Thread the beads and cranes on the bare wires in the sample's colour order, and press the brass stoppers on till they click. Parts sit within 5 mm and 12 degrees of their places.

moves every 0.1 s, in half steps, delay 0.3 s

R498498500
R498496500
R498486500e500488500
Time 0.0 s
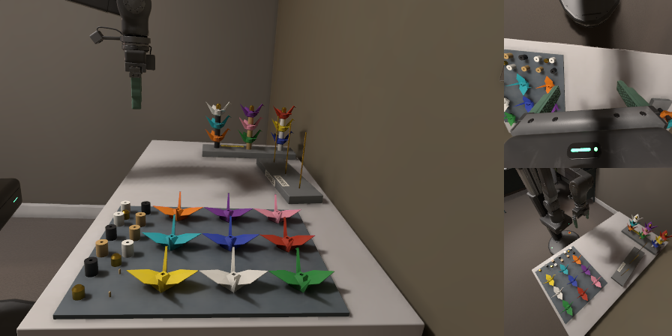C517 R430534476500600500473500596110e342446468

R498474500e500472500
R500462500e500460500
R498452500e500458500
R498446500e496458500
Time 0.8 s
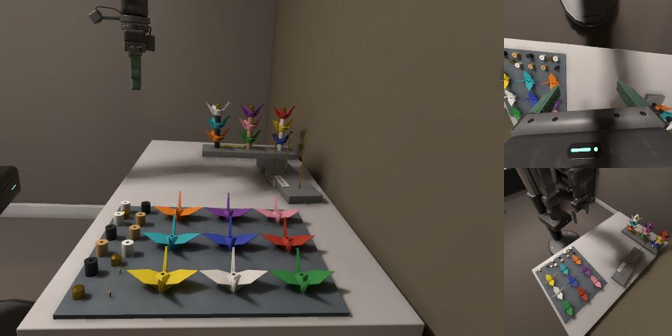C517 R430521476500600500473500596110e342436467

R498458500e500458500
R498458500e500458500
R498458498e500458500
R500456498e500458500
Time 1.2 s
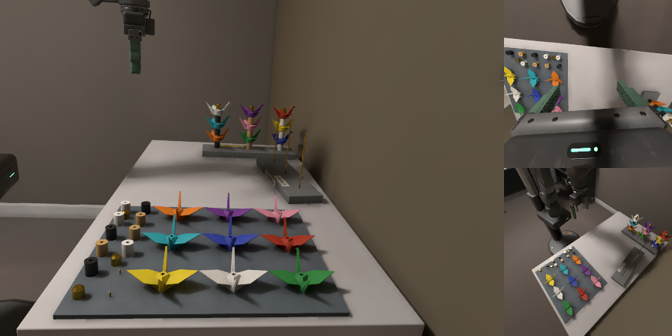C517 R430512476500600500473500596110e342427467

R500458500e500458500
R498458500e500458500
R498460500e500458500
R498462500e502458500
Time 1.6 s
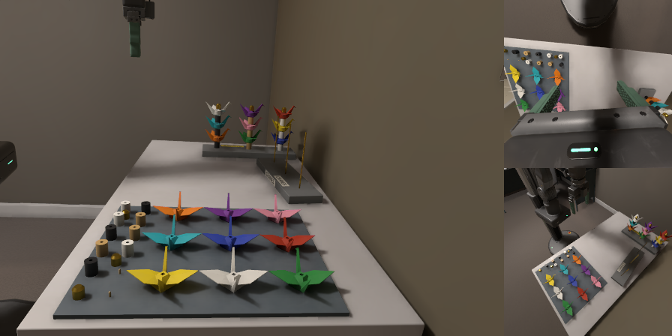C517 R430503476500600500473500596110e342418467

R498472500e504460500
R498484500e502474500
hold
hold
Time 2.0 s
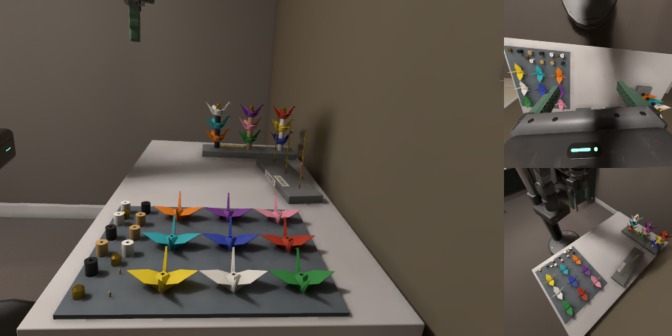C517 R430495476500600500473500596110e342409467

hold
hold
hold
B503502498
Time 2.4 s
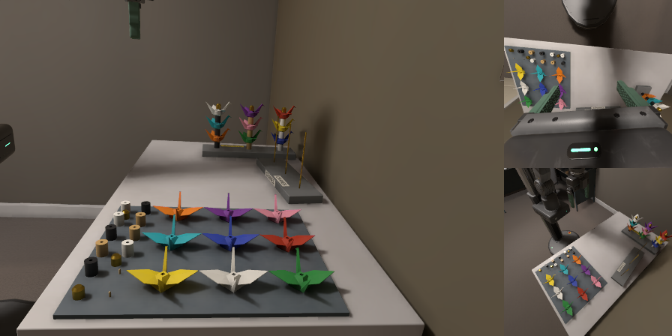C517 R430494476500600500473500596110e343406468

B510509492
B520519483
B531529475
B539535469
B544539466
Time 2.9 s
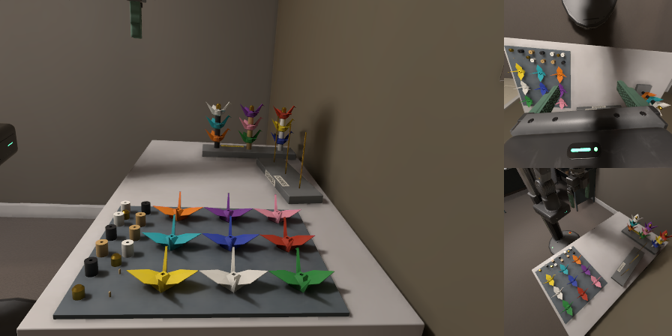C517 R432494477500600500475500597110e344406469

B545540464
B542538466
B537534470
B530527476
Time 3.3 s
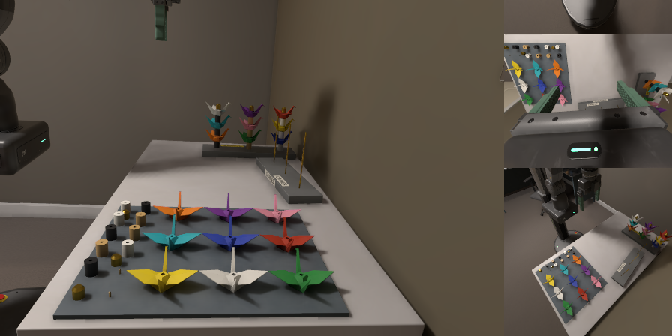C517 R446494484500600500484500599110e356406483

B521518483
B509508492
hold
hold
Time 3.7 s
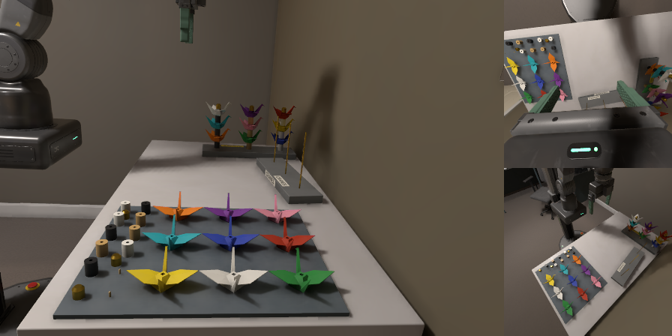C517 R459494490500600500492500600110e371406497

hold
hold
hold
hold
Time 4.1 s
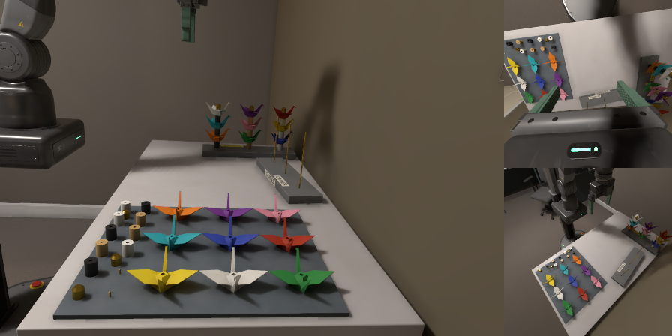C517 R459494489500600500493500600110e372406498

hold
R495506493500498500460
R490518483500494502460
R480534470499482506460
R472548457497468508500
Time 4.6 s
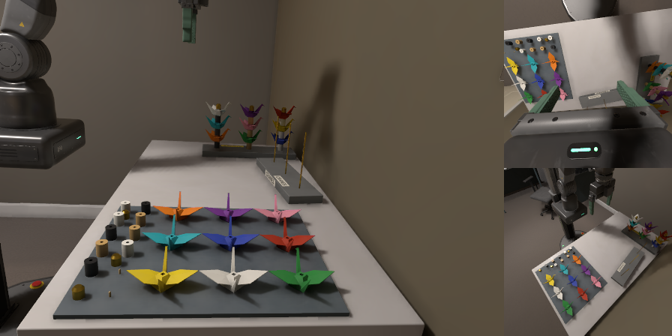C517 R460494489500600500493500600110e373406498

R466562444496454513500
R461572434494444515460
R461576430492440517460
R460574428490438515500
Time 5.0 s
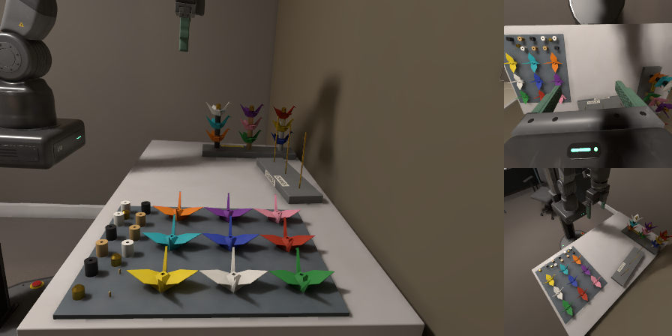C517 R456501483496600499480500598093e375406497

R460574428488438514500
R460574428487440512500
R463574430485440510500
R464574428483438508500
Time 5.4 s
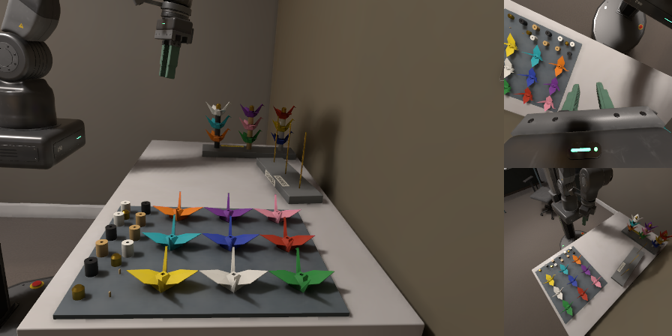C517 R449517469486599490440500580032e382408494

R467574430481438509500
R469574431481442507500
R474568443484448502500
R480560456488456500500
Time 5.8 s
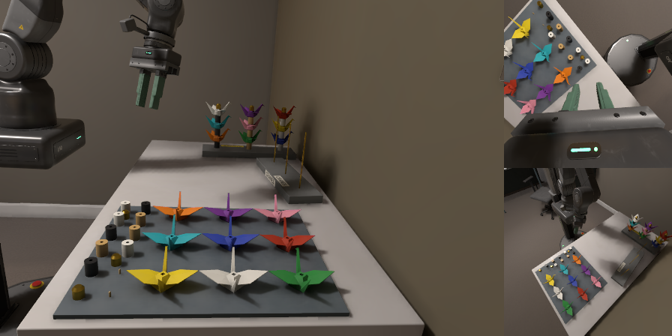C517 R441534453487596474411500545032e389411491

R486546474492472499500
R492534487496488499500
R495520495
R498512498
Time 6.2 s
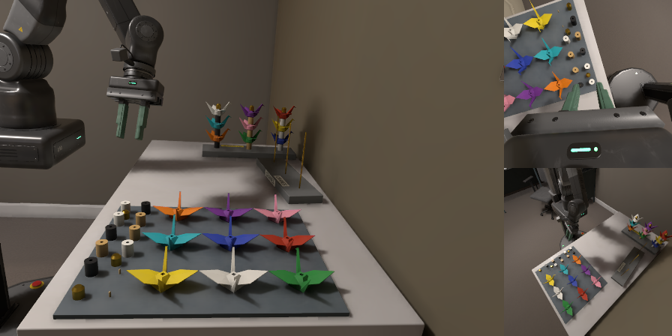C517 R435549440496591460400500508032e398416485

R500504500500500500500
hold
R498498500
hold
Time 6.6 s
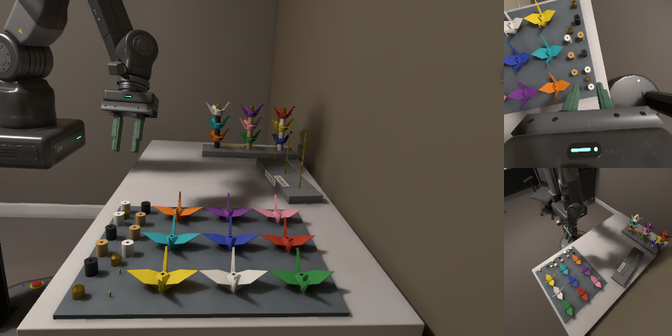C517 R434554438499591458400500503032e402419481

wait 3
R498496500
hold
hold
R498500502
hold
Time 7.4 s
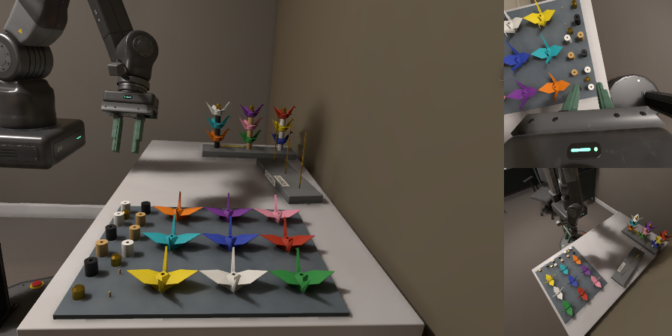C517 R434554438499591458400500503032e402419481

R496506502
R496516501
R496534502
R494558503
R493576505
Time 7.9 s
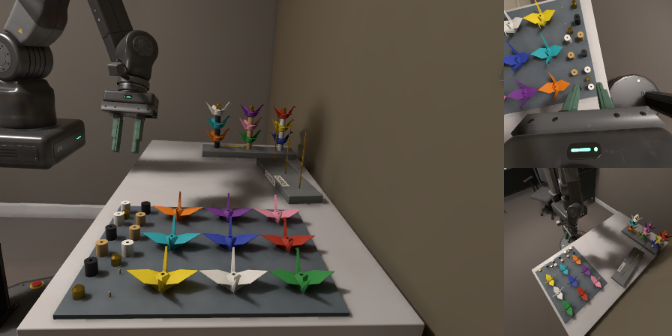C517 R434555438499591458400500503032e402419481

R493586505
R495584505
R497576504
R498560502
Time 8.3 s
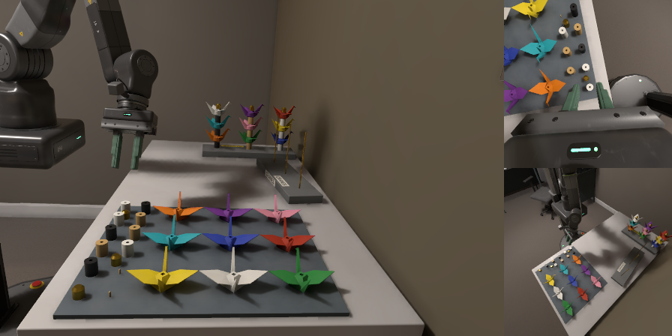C517 R433566439498591458400500503032e411426475

R498544500
R500528500
R500516502
R498508502
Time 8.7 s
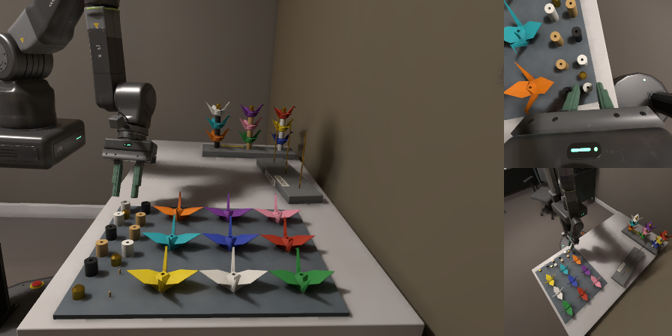C517 R433583439498591458400499503032e423440465

hold
hold
hold
R498498502500500500468
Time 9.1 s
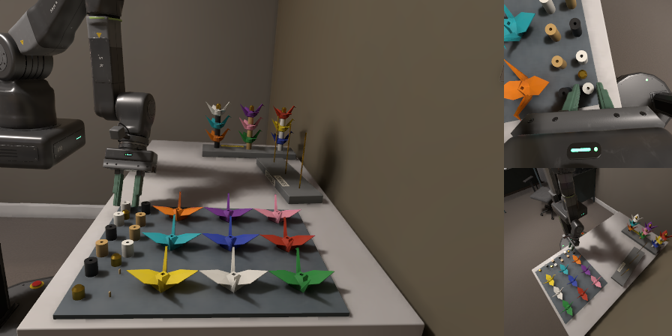C517 R433587439499591458400500503032e425444463

hold
hold
hold
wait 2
R498494500
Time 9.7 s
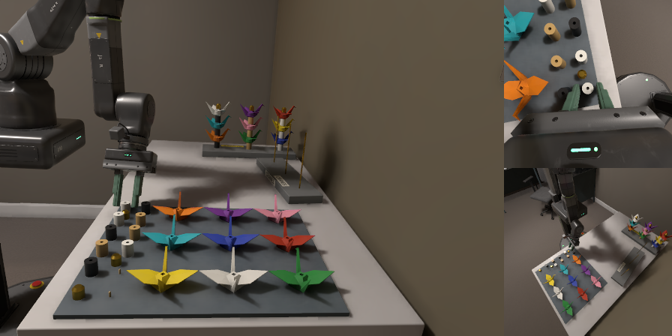C517 R433587439498591458400500503025e425444463

R498484500
R501464504
R503442508
R517430524500494498500
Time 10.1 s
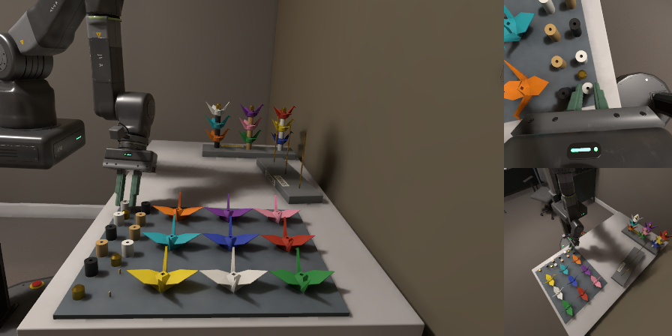C517 R433587439498591458400500503020e425444463

R536428546498484500500
R551438564498476500500
R560452575500468500500
R565462578500464500500
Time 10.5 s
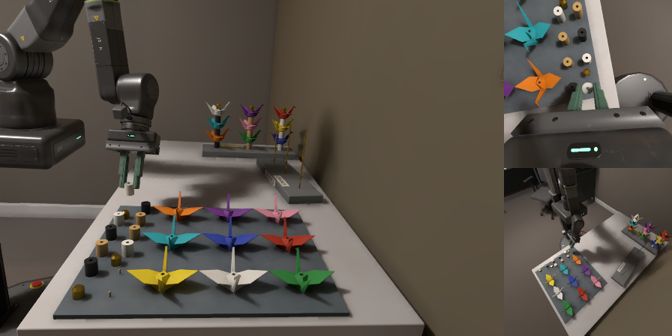C517 R436575443501591458400501500020e419434471

R567466580500462500500
R567468582500462500500
R567468582500462500500
R565468582500464500500
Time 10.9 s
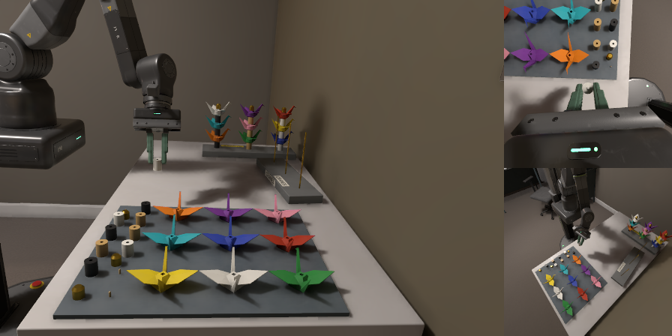C517 R449565459510591459403500476020e414426489

R565468582500464498500
R565468582502462498500
R565470580502462500500
R565470580500462500500
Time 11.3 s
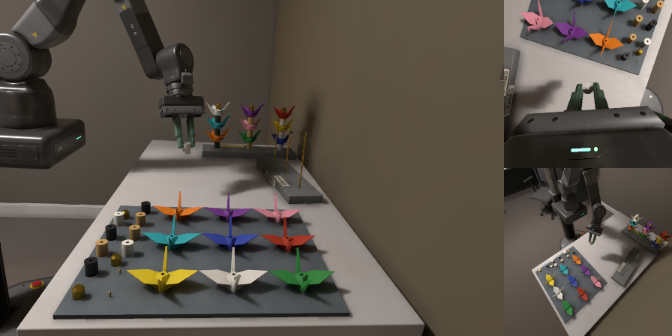C517 R464558476521591463413499450020e411424501

R565468582500462500500
R565468582500462500500
R565468582500464500500
R565468582500464500500
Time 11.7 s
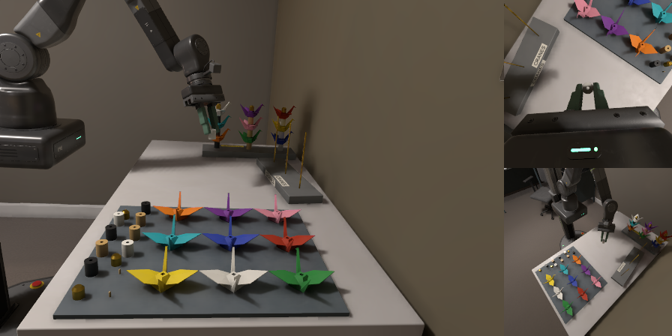C517 R478552494531591471431500428020e409423510

R563468583502462500500
R563468583502462498500
R563468583500462498500
R563468583500462500500
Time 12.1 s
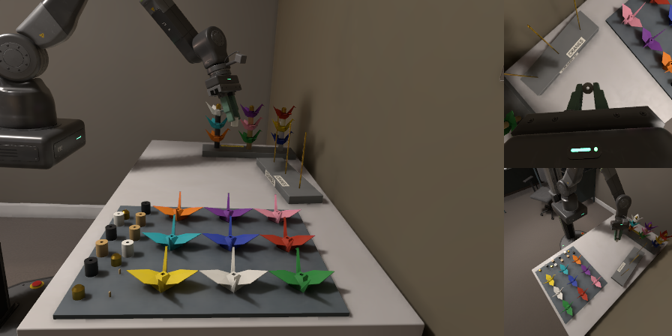C517 R493545512537591480453499412020e409424516

R563468583500462500500
R556472575500466500500
R549478564500476498500
R539486549502484498500
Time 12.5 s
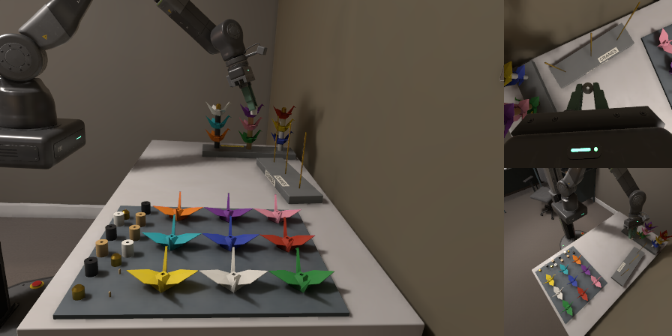C517 R507538530541591491480500402020e411427522

R527494535502492500500
R515500520
R507504509
R502504504
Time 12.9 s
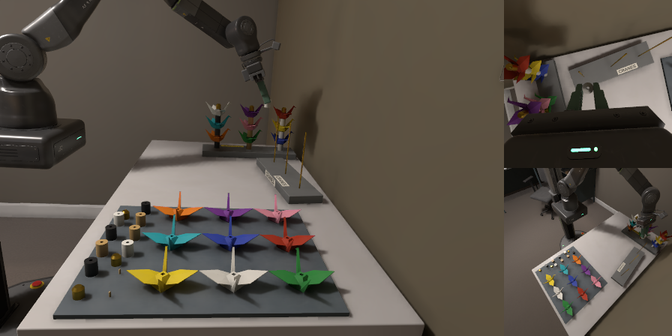C517 R517535544542591498496500400020e415432527

hold
hold
hold
hold
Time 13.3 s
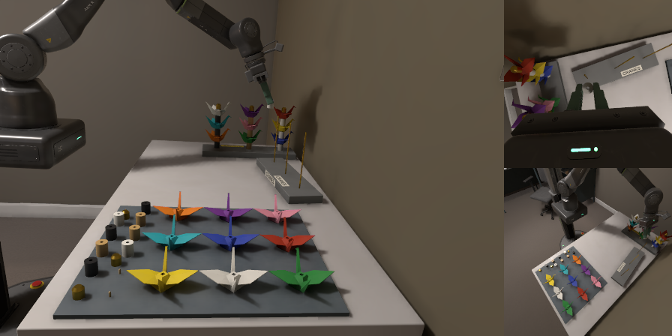C517 R519536546542591499496500400020e417435528

hold
R498498496
hold
R498496496
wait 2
R506500499
R512502502
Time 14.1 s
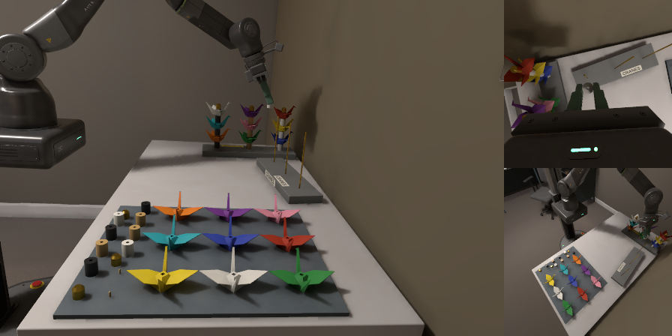C517 R519536546542591499496500400020e417435528

R523506505500498500500
R527508507
R525510505
R517510504
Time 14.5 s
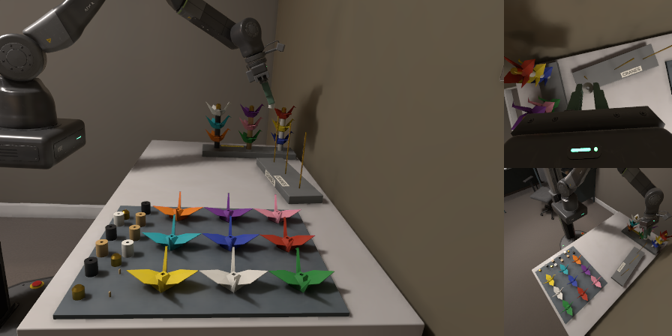C517 R520536546542591499496500400020e418436529

R508508501
R502504500
hold
R498500498
